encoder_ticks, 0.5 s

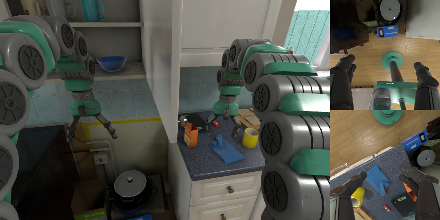R joints 5 10 1 14 -2 33 -79, 625 -282 1106, -1 0 -100, 30 95 0, 73, tips 0 -50 146, 12 40 147, -12 40 147. L joints -1 6 1 15 -1 34 91, 559 214 1161, 0 0 -100, 0 -100 0, 126, tips 0 75 145, 12 -74 147, -12 -74 147. Camera 41 -6 1521, 89 -6 -46, -7 -100 0
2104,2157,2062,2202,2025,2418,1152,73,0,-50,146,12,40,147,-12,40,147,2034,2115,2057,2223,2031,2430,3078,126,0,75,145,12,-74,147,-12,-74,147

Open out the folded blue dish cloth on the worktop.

2133,2186,2068,2181,2018,2415,1237,34,0,-30,146,12,18,147,-12,18,147,2034,2115,2057,2223,2031,2430,3078,126,0,75,145,12,-74,147,-12,-74,147
